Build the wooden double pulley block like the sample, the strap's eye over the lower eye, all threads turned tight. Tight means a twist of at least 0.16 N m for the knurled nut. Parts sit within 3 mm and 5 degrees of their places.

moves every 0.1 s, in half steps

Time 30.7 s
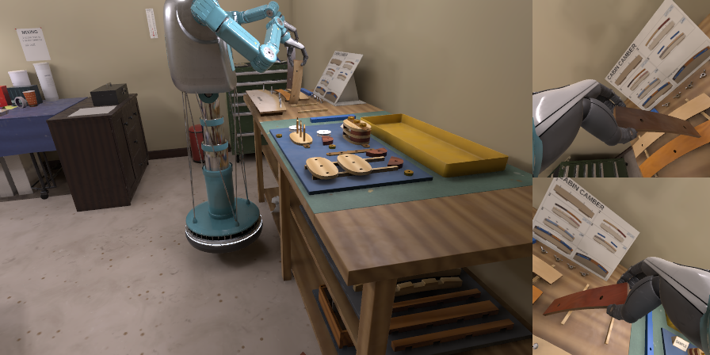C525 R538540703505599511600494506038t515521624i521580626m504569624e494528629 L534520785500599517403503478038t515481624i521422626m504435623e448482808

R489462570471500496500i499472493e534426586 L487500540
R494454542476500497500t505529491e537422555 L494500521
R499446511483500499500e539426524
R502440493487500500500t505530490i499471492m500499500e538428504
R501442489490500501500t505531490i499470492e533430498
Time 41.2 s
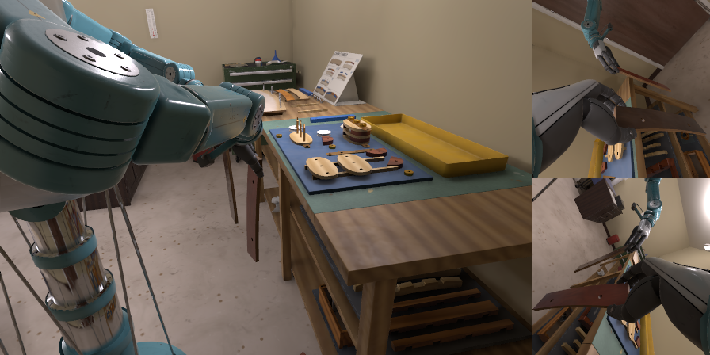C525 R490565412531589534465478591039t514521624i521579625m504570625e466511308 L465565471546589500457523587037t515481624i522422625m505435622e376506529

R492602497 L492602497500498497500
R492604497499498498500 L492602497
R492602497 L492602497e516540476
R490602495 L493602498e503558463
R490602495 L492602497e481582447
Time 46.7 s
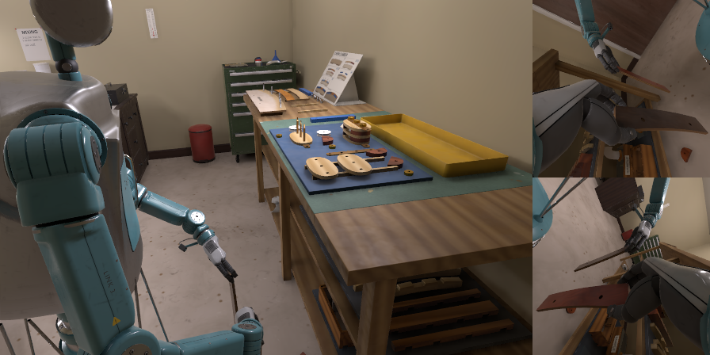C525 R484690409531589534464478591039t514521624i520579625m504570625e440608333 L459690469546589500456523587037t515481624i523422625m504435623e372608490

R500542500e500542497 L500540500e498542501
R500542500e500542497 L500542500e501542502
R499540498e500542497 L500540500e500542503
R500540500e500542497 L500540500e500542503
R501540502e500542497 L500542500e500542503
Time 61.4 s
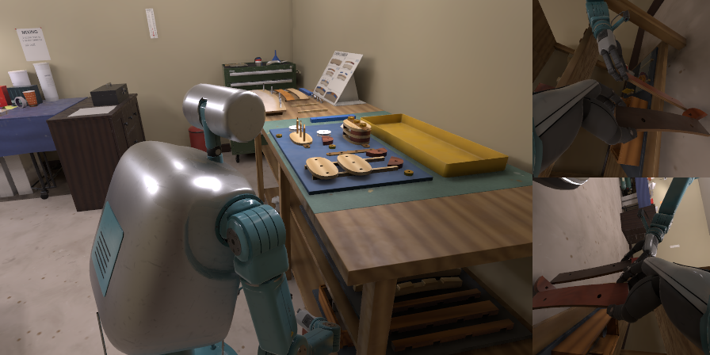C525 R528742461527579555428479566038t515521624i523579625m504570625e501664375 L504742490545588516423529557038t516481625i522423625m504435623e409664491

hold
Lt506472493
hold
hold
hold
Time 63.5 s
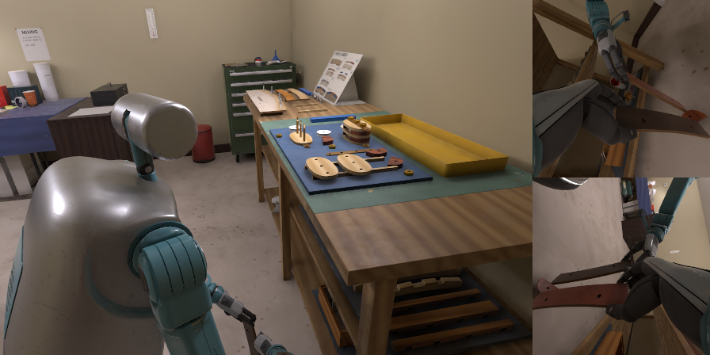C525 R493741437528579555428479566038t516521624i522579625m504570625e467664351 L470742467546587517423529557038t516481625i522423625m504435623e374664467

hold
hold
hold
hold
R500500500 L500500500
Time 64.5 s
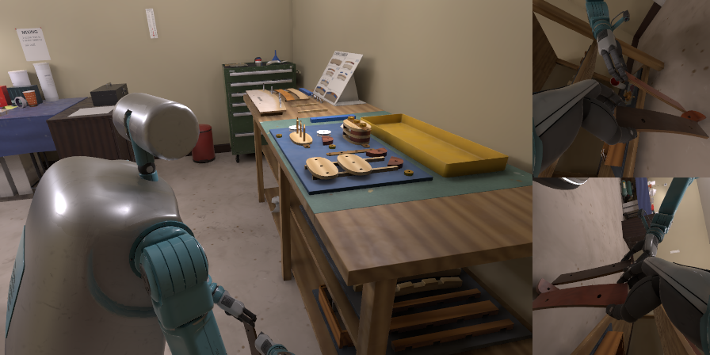C525 R494741438527579555428479566038t516521624i521579625m504570625e467664352 L470742467545588516423529557038t516481625i522423625m504435623e375664467

hold
R500494500 L500494500
R500488500 L500488500
R499480498 L500478500
R497468500 L500466500497500497500
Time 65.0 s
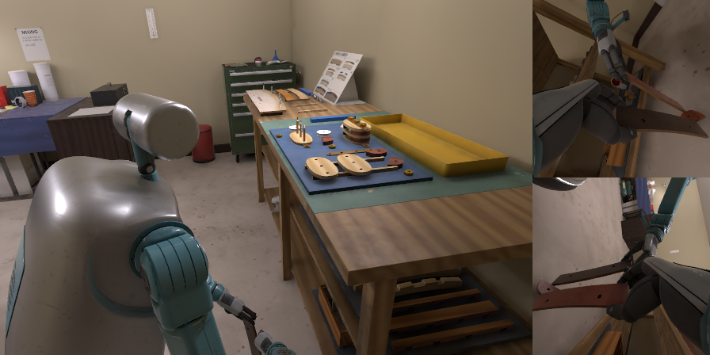C525 R494739437527579555428479566038t515521624i521579625m504570625e467664350 L470740467545588516423529557038t516481625i522423625m504435623e373663469

R498456501503500503500 L500454497
R500446500 L500444497
R500436500 L502436499
R500430500 L502430499
R498426501t507531490 L502424499e477496467
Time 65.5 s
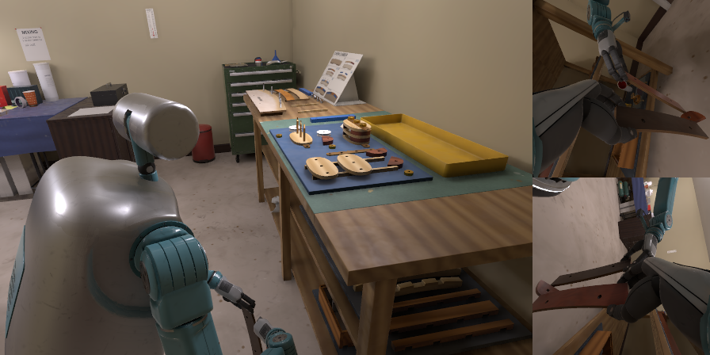C525 R494724437527579555428479566038t515521624i521579625m504570625e468662340 L470725467546587516424530557038t516481625i522423625m504435623e366662468

R498422501 L502420499
R498420501 L502420499
R498420501 L501420502
R500422503 L500422500
R500426503 L502424499
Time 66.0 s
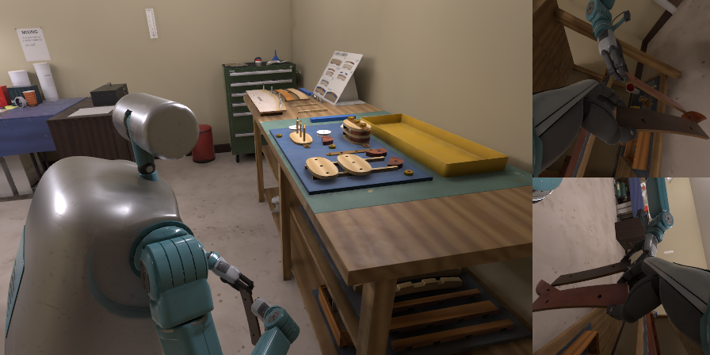C525 R493703438527579555428479566038t515521624i521579625m504570625e471659333 L470704467546587516423530557038t516481625i522423625m504435623e362661462

R500430500 L503430497e501502486
R500434500 L502436499e505502488
R498444501 L500444500
R500452503 L500452500
R500464503e503500503 L502464499
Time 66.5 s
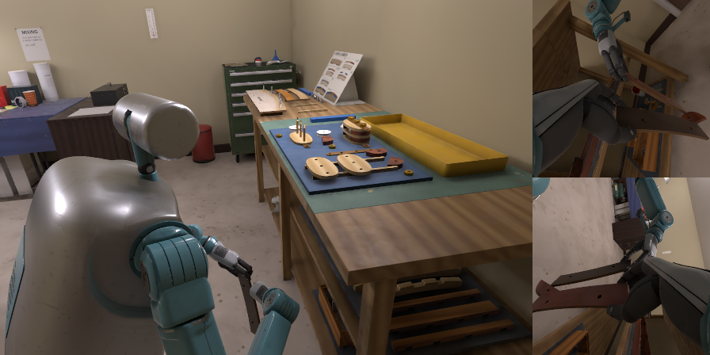C525 R493686438527579555428479566038t515521624i521579625m504570625e474657332 L470687467546587516423530557038t516481625i522423625m504435623e363661459

R500476500 L502476499
R498488501 L502488499
R498496501
R498498501 L500498500
hold
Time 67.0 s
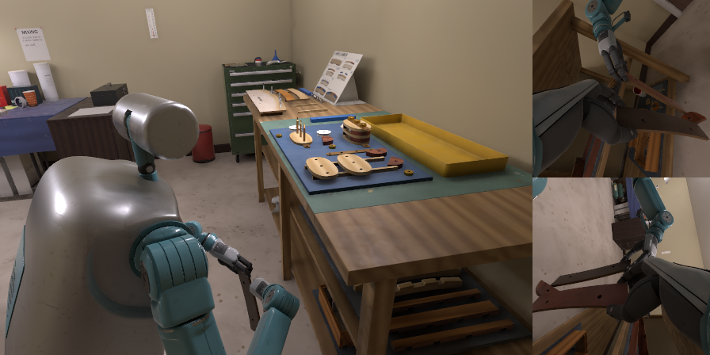C525 R493684438527579555428478566038t515521624i521579625m504570625e474657332 L470684467546587516423530557038t516481625i522423625m504435623e363661459

hold
hold
hold
R501500502 L503502500
hold
hold
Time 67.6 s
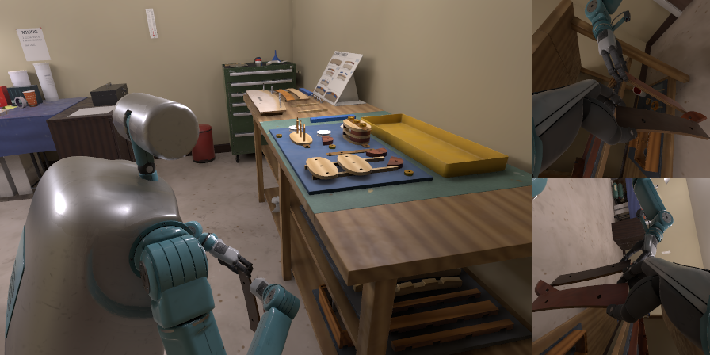C525 R494684438527579555428478566038t515521624i521579625m504570625e474657332 L471685467546587516423530557038t516481625i522423625m504435623e363661460

hold
hold
hold
hold
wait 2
R500494500 L500494500
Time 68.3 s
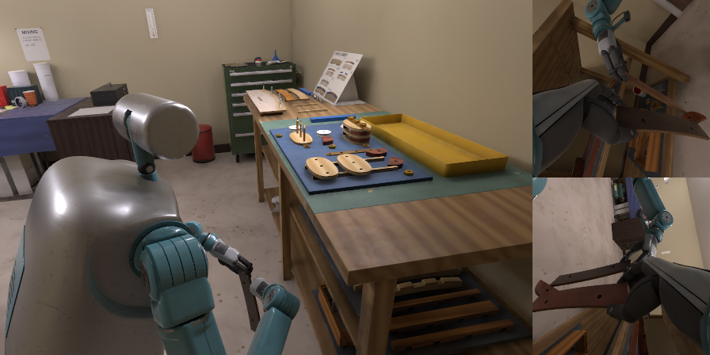C525 R494684438527579555428478566038t515521624i521579625m504570625e474657332 L471685467546587516423530557038t516481625i522423625m504435623e364661460

R500488500e510486494 L500488500e496490514
R500480500503498500500e516472491 L500480500e492480525
R498474501e515466493 L502474499e494472526
R500470500e510462494 L502470499e494468524
R500464500e509456495 L500464500e494462521
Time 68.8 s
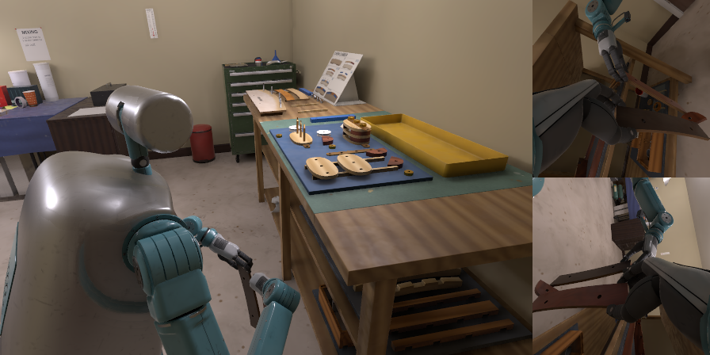C525 R494678438527579556427478565038t515521624i521579625m504570625e477651331 L471679467546587516423530557038t516481625i522423625m504435623e363656465

R500456500e509450495 L499456498500500497500e494458521
R497450500e509450495 L499450498e495456522
R497446500e509450495 L500446500e498456523
R498450501e507450496 L502450499e500456518
R500456500503500500500e503452497 L500456500e498456513
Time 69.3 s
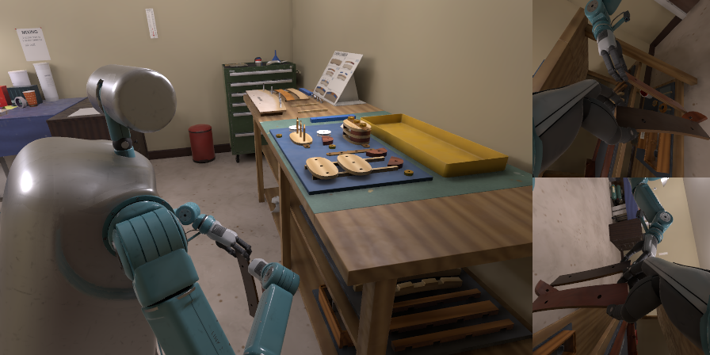C525 R494665438527579556427478565038t515521624i521579625m504570625e480638330 L471666467547587517424530557038t516481625i522423625m504435623e362645470

R500460500e500454497 L500460500e498456510
R500460500e499454498 L500460500e498456510
R500458500e500454500 L500458500e498456510
R500456500e500454500 L500456500e498456510
R498458501e500454500 L502458499e498456510
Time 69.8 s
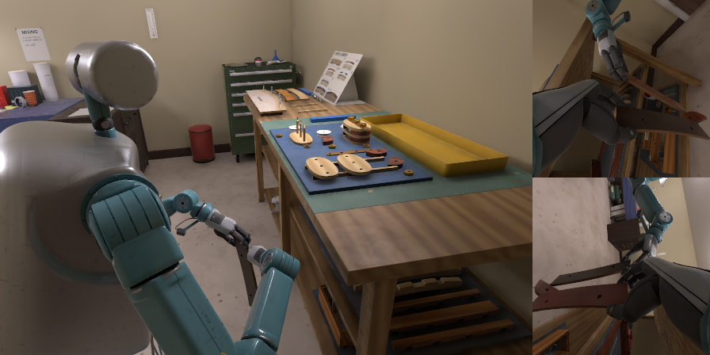C525 R494654438527578556427478565038t515521624i521579625m504570625e480625329 L471655467547587517424530557038t516481625i522423625m504435623e362633472

R498458501e500454500 L500458497e498454510
R499458498e497454500 L499460498e498454507
R499460498e497454500 L500460500e497454505
R498458501e498454501 L500456500e498454507
R498456501e498454501 L500456500e498454507
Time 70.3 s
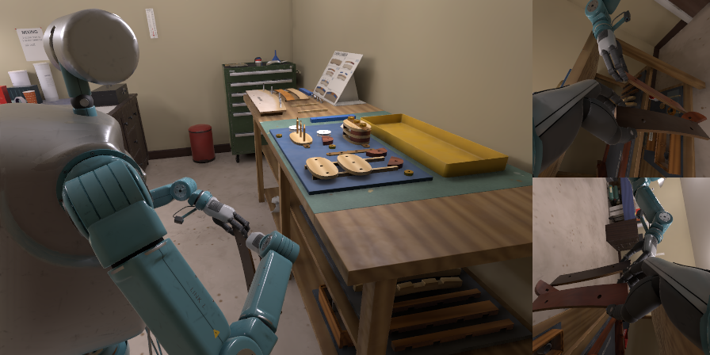C525 R494643438527578556427479565038t515521624i521579625m504570625e480613329 L471644467547587517424530557038t516481625i522423625m504435623e361621474

R500458500e496454501 L500460500e498454507
R500460500e496456501 L500460500e497454505
R500460500e496456501 L500458500t505473493e498454504
R497460500e496456501 L500460500e498454504
R497460500e496456501 L500460497e498454504
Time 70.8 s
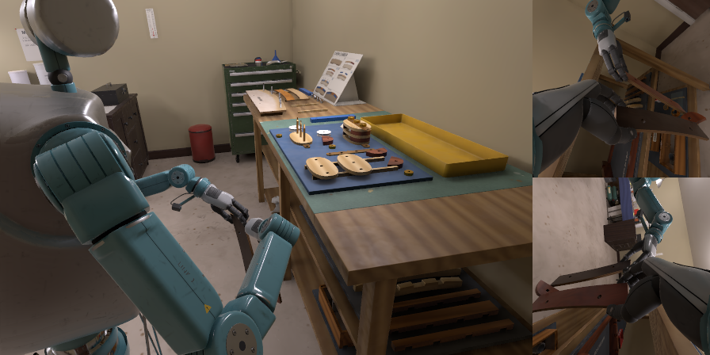C525 R494632438527578556427478565038t515521624i521579625m504570625e479601330 L471633467547587517424530557038t516481625i522423625m504435623e361609475

R500456500e497454503 L500456497e498454507
R500456500e497454503 L500456500e498452507
R500458500e494454502 L500458500e498452504
R500456500e494454502 L500458500e498452504
R500458500e496454501 L500458500e498452504
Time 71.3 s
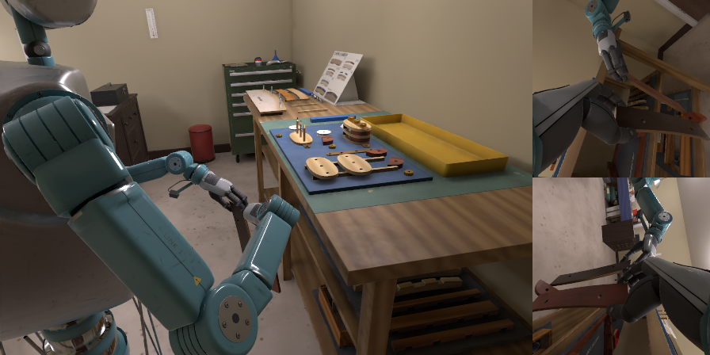C525 R494621438527578556427478565038t515521624i521579625m504570625e478588330 L471621467547587517424530557038t515481625i522423625m504435623e361596477

R498458501e497454503 L500456500e500452506
R498460501e494456502 L500460500e498452504
R499458498e494456502 L500460500e498452504
R499458498500500503500e494456502 L499458498t506472493e498452504
R500458500e495456504 L499456498e498452504
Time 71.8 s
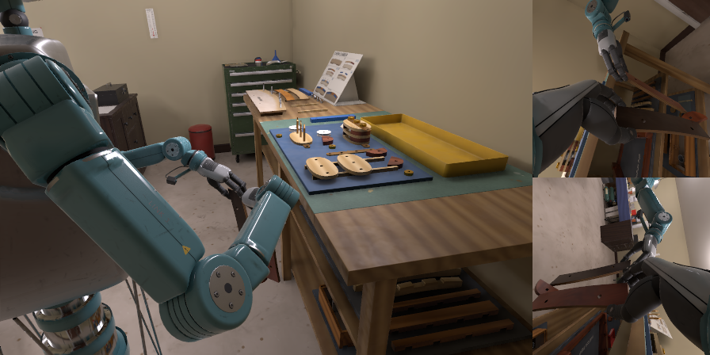C525 R494611438527578556427478565038t515521624i521579625m504570625e476576330 L471612467547587517424530557038t515481625i522423625m504435623e360584478

R498458501e495456504 L500458500e500452503
R498456501e496456501 L502458499e501452504
R500460500e496456501 L502460499e501452504
R500460500e494458502 L500460500497500500500e498452504
R500458500e494458502 L500458500e498452504
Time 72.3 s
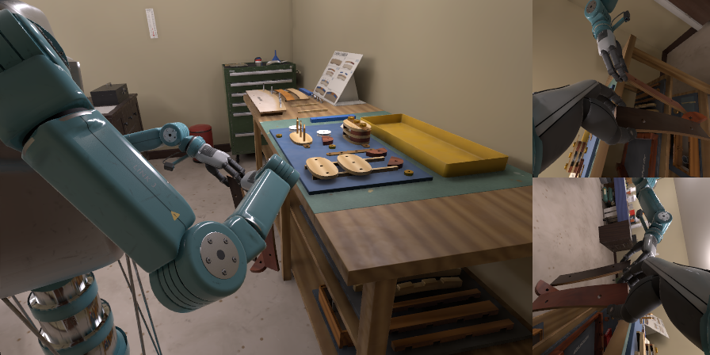C525 R494599438527579556428478566038t515521624i521579625m504570625e475564331 L471600467546587516424530557038t515481625i522423625m504435623e360571479

R499458498e494458502 L500458500e500452506
R497460500e494458502 L499458498e500452506
R498460501e494458502 L499458498e500452506
R500462500e494458502 L500462500e498452504
R500468500e493460504 L500468500e498452504
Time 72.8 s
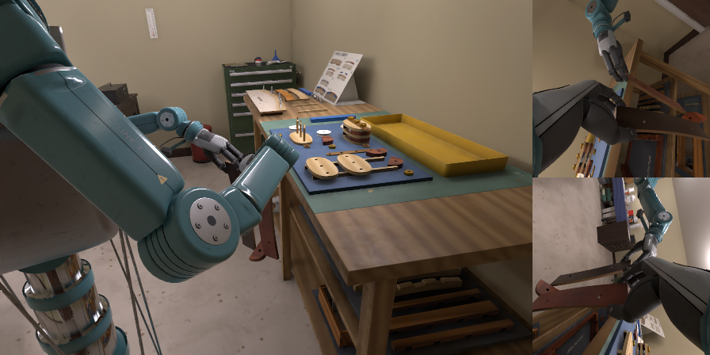C525 R494588438527579556428478566038t515521624i521579625m504570625e474553332 L471589467546587516423530557038t515481625i522423625m504435623e360558480

R498476501e493466504 L500474500e498458504
R498482501e494476502 L500482500e500470506
R499486498e496488501 L502488499e501482507
hold
R500496500
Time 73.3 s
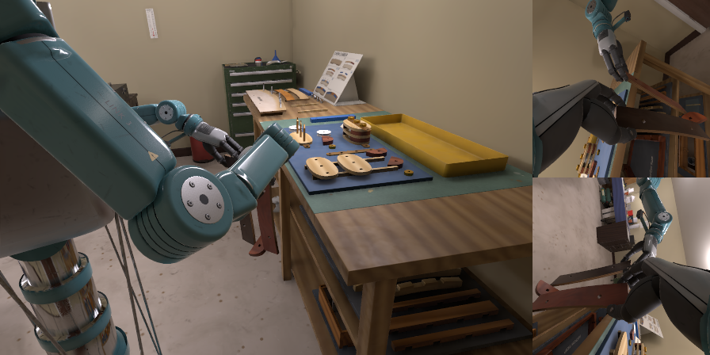C525 R494584438527579556428478566038t515521624i521579625m504570625e473547332 L471585467546587516423530557038t515481625i522423625m504435623e360551481

hold
hold
hold
hold
R500490500e498492501 L500490500e500486506
R500480500e497482503 L500480500e501474510
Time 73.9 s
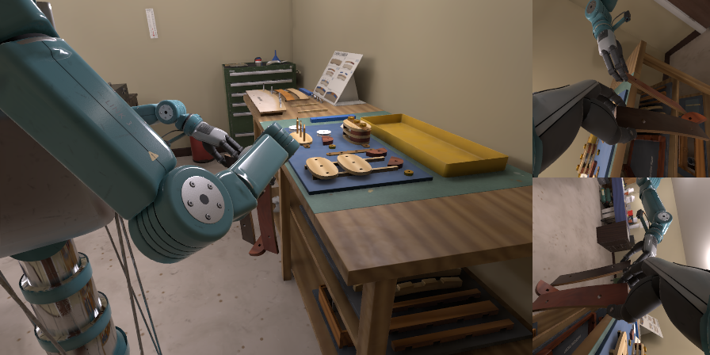C525 R494584438527579556428478566038t515521624i521579625m504570625e473547332 L471585467546587516423530557038t515481625i522423625m504435623e360550482

R498472501e497474503 L500472500e499464508
R497466500e496466501 L499466498e500458506
R500456500e496458501 L499456498e500452506
R500450500e496456501 L500448500e501448507
R498446501e498456501 L500446500e502448509
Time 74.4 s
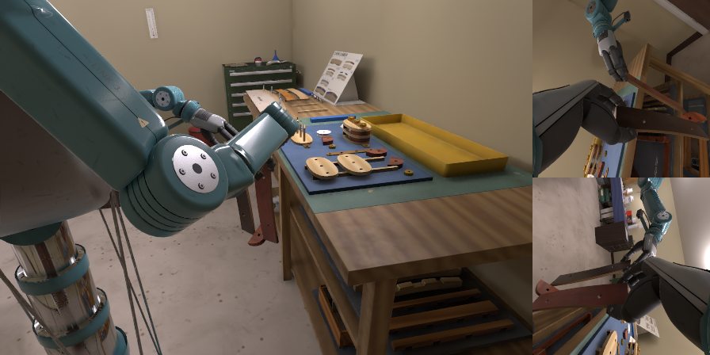C525 R494573438527579556428478566038t515521624i521579625m504570625e472537332 L471574467546587516424530557038t515481625i522423625m504435623e360539484

R498448501e498456501 L500450500e501450507
R500454500e496458501 L500454497e501452504
R500458500e496458501 L500458497e500454503
R499462498e496460501 L500460500e498454501
R500460500e496460501 L500460500e500454503
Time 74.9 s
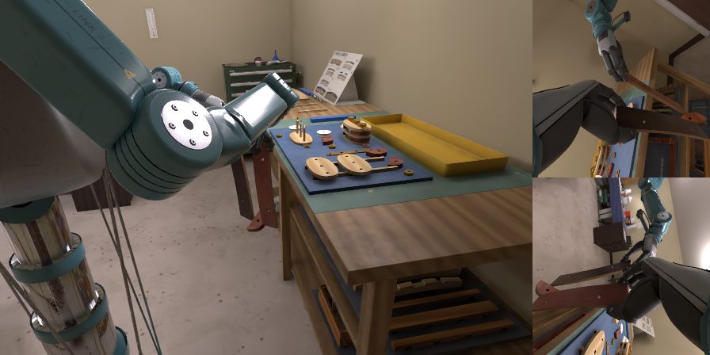C525 R494561438527579556428478566038t515521624i521579625m504570625e471525333 L471562467546587516423530557038t515481625i522423625m504435623e360526485

R500460500e496460501 L500460500t507472493i497526493e500456503
R498456501e497460503 L500458500e500456503
R497458500e496460501 L500458500e501456502
R499460498e496460501 L502458499e500456500
R500458500e497458503 L502456499t505471492m501500500e500454503
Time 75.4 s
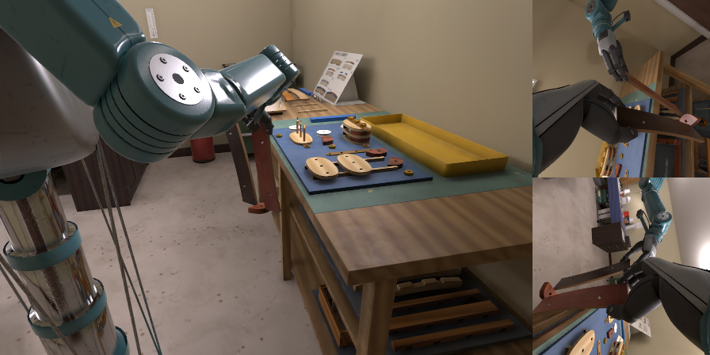C525 R494550438527579556428478566038t515521624i521579625m504570625e471514333 L471551467546587516423530557038t517482625i519422625m504435623e361514485

R498458501e497458503 L499458498e500454503
R498458501e497458503 L500458500e498454501
R497458500e498458501 L500456500t504470491e500454503
R499458498e498460501 L500458500e500456503
R500458500e497460503 L499460498e498458501
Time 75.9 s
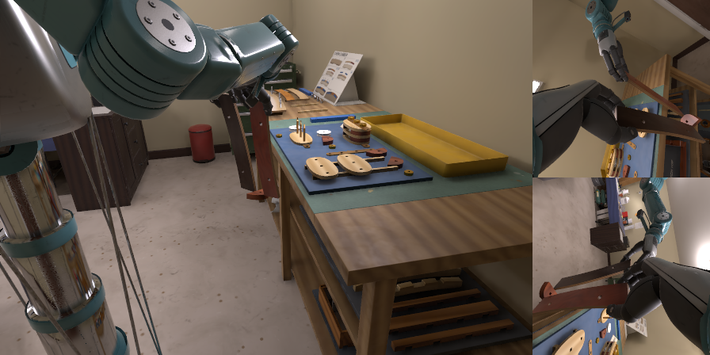C525 R494539438527579556428478566038t515521624i521579625m504570625e470503333 L471539467546587516423530557038t517481624i519422625m505435623e361502486

R500458500e497460503 L500458500t503470492i500528493m500501500e498456501
R500456500e498458501 L500456500e500454503
R499460498e498460501 L500458500e500454503
R498460501e497460503 L500460500e500456503
R498458501e497460503 L500460500t504471492i501527492e500456503
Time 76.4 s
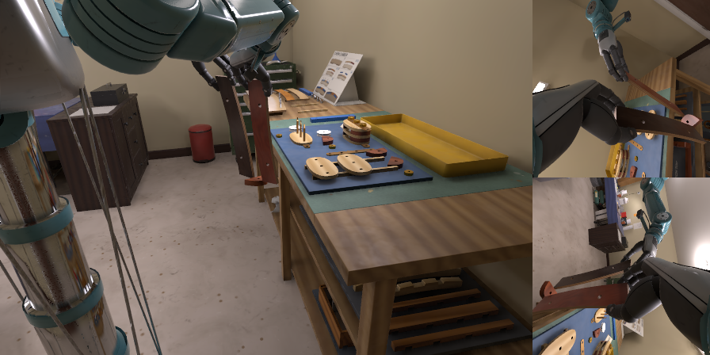C525 R494529438527579556428478566038t516521624i521579625m504570625e470492334 L471529467546587516423530557038t516481624i519422625m504434623e361490486

R500456500e498460501 L500458500t504472493i501527493e500454503
R499458498e498460501 L500456500e501454504
R500464500e497462503 L499462498e500456503
R500470500e495464504 L500470497t505473493i498526493e501458502
R500480500e495474504 L502480499e501468502
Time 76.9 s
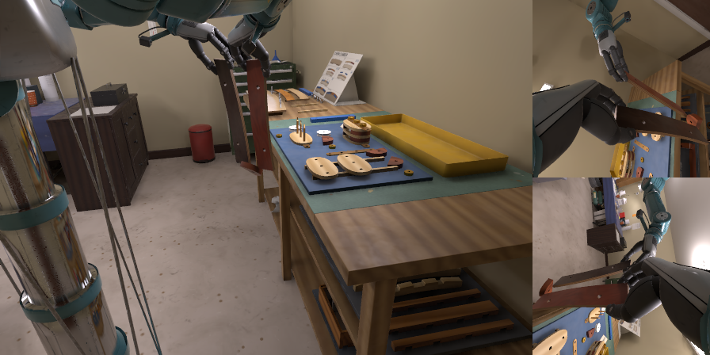C525 R493518438527579556428478565039t516521624i521579625m504570625e469482334 L471518467546587516424530557038t515481624i521422625m505435623e361478487

R500490500e497488503 L500488500
Re498498501
hold
Rt503531490i499470491 L500500500
hold
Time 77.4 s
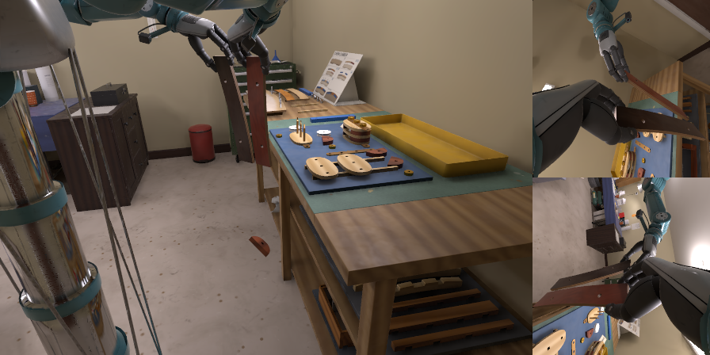C525 R493517438526579556428478565039t518521624i520579625m504570625e468480334 L471517467547587516424531557038t516481624i520422625m505435623e361476487

Rt501532490m500500501
hold
hold
Ri501470492m501498499
Rt503531491i501471493
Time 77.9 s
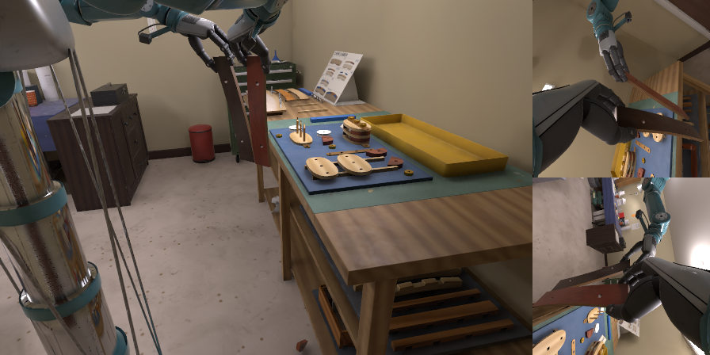C525 R493517438526579556428478565039t516521624i519579625m504571626e468480334 L471517467547587516424531557038t516481624i520422625m505435623e361476487

hold
Rt503530491i500471492m500499500
Lt502473493i500526493
hold
hold
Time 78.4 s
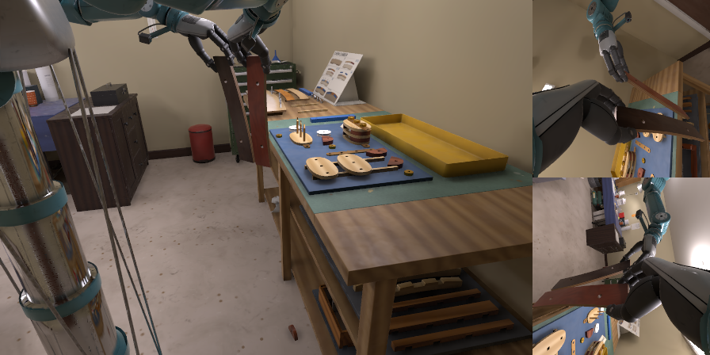C525 R493517438526579556428478565039t516520624i520579625m504570626e468480334 L471517467547587516424531557038t516481624i520422625m505435623e361476487

hold
hold
R500502500t502529492i500472493 L500502500
R500506500e500508500 L500506500e503506503
R500514500e500518500 L499514498e501514504
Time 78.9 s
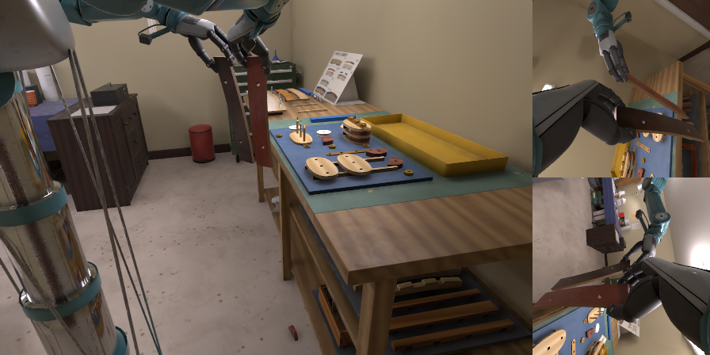C525 R494517438526579556428478565039t515520624i520579625m504570626e468481334 L471518467547587516424531557038t515481624i521422625m505435623e361476487

R500520500e500524500 L500520500e501520504
R500526500e500528500 L500526500e503526503
R500532500e500536500 L498532501e501532502
R499540498e500540500 L498540501e501538502
R499546498e498542501 L500544500e501540502
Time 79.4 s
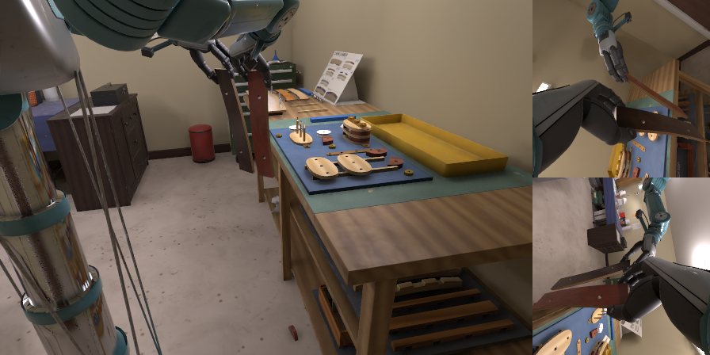C525 R494524438526579556428478565039t514520624i520579625m504570626e468489334 L471525467547587516424531557038t515481624i521422625m505435623e361484488

R500550500499500498500e497544503 L500550500e503540500
R500548500e498544504 L500548500e503540500
R500540500e500542500 L500540500e501540502
R500540500e502542499 L500540500e501540502
R500540500e502542499 L500540500e501542502
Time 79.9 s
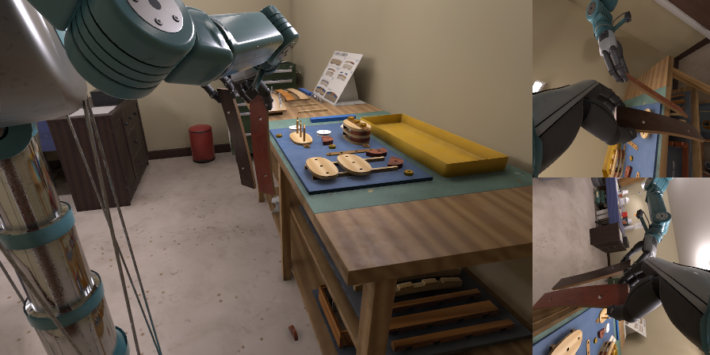C525 R494538438527579556428478566039t514520624i520579625m504570626e468501335 L471539467547587516424531557038t515481624i521422625m505435623e361495488

R500542500e500542500 L500542500e501542502
R500542500e500542500 L500540500e501540502
R500540500e500542500 L500540500e501540502
R500540500e500542500 L500540500e501542502
R500540500t505528492e502542499 L500540500e501542502
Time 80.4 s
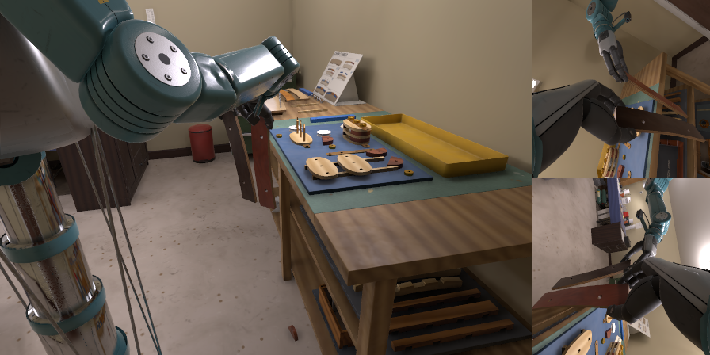C525 R494548438527579556428478566039t514520624i520579625m504570626e468512335 L471549467547587516424531557038t515481624i521422625m505435623e361506489

R500542500e502542499 L500542500e501542502
R500540500e502542499 L500542500e501542502
R500540500e502542499 L500540500e501542502
R499540498t504530491e502542499 L500538500e500542503
R500540500e502542499 L500540500501500502500e500542503
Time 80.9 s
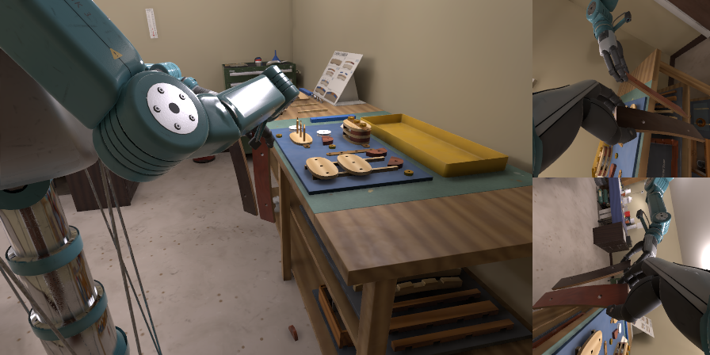C525 R494560438527579556428478566039t515520624i520579625m504570626e468523335 L471561467547587516424531557038t515481624i521422625m505435623e361517489

R500542500e501544502 L500544500e501542502
R500542500e503542500 L500542500e500542503
R500542500500500503500e502542499 L499540498e500542503
R500540500e503542500 L499540498e500542503
R500540500500500500500e502542499 L500540500e500542503
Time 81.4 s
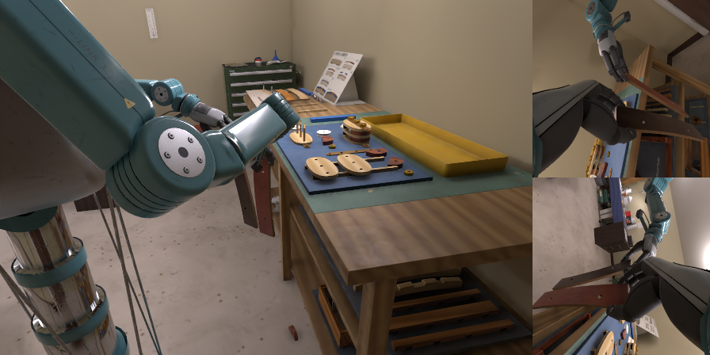C525 R494571438526579555428478566039t515520624i520579625m504570626e469535335 L471571467546587516423530557038t515481624i521422625m505435623e362528490

R500538500e503542497 L500540500e500542503
R500542500e503544497 L500542500e500544503
R500542500e503544497 L500542500e500544503
R500544500e503544497 L500544500e500544503
R500540500e503544497 L500542500e500544503
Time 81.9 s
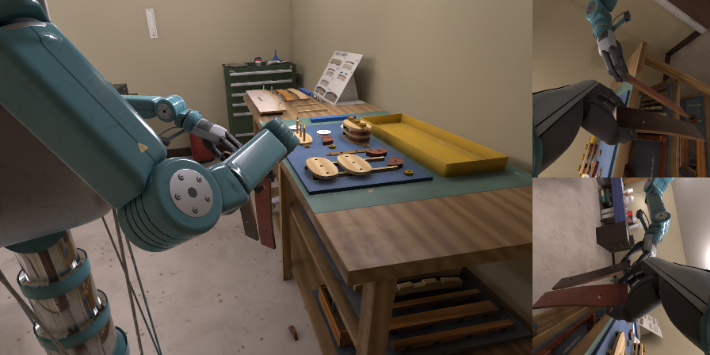C525 R494583438526579555428478566039t515520624i520579625m504570626e469546334 L471584467546587516423530557038t515481624i521422625m505435623e362540490

R499542498e503544497 L500542500498500501500e500544503
R499542498e503544497 L500542500e500544503
R500544500e503544497 L500542500e500544503
R500542500e504544499 L500542500e498544504
R500540500e504544499 L500540500e498544504
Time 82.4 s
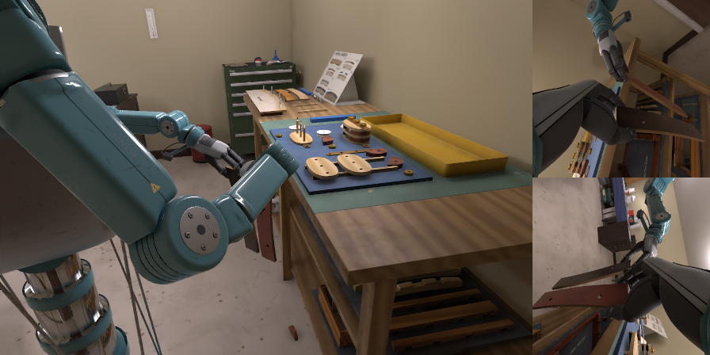C525 R493593438526579555428478566039t515520624i520579625m504570626e470558333 L471594467545588516423530557038t515481624i521422625m505435623e362552491

R500540500e504544499 L500540500e498544504
R500542500e506544498 L500542500e498544504
R500542500e506544498 L500544500e500544506
R500542500e506544498 L500542500e500544506
R500542500e506544498 L500540500e498544504
